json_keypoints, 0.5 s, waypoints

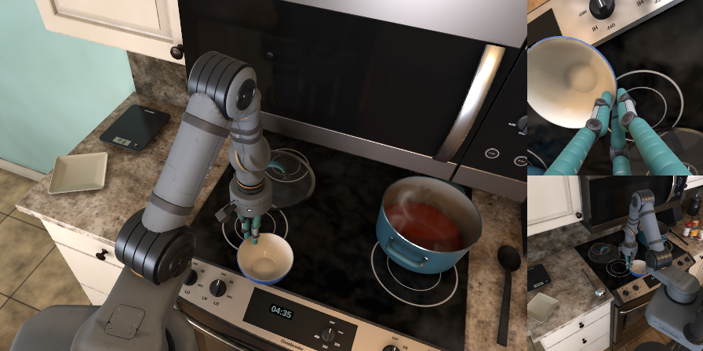R 451 -196 67, -3 -3 -100, 7 100 -3, 12. Base. Camera -168 -200 971, 68 -2 -73, 1 -100 3
{"arm": {"points": [454.3, -192.0, 187.3, 449.8, -211.5, 68.0, 451.9, -180.0, 66.9]}, "base": [0.0, 0.0, 0.000]}

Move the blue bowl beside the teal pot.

{"arm": {"points": [453.3, -191.6, 187.4, 449.2, -205.7, 67.9, 450.5, -185.1, 67.2]}}
